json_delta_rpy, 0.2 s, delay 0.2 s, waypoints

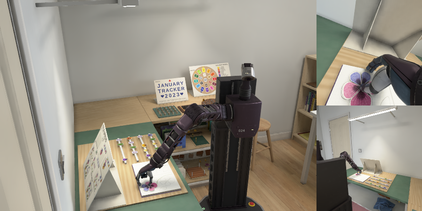R 331 -625 835, 25 -7 -97, -23 -97 1, 39, tips 12 14 105, 20 65 106, 5 66 105, -9 34 52, -18 33 47. Base. Camera 1602 -649 1819, -92 8 -39, 10 99 -3

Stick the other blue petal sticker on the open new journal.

{"arm": {"position": {"x": 0.1, "y": 0.1, "z": 0.1}, "grip": 0.55, "thumb": {"thumb_x": 0.0, "thumb_y": -4.0, "thumb_z": 0.0}, "index": {"index_x": 0.0, "index_y": 1.0, "index_z": 0.0}, "middle": {"middle_x": 0.0, "middle_y": 0.8, "middle_z": -0.1}, "ring": {"ring_x": 0.8, "ring_y": 0.2, "ring_z": 0.8}, "little": {"little_x": 0.3, "little_y": 0.0, "little_z": -0.2}}, "base": {"forward": -0.4, "left": 0.5, "turn_left": 0.0}}
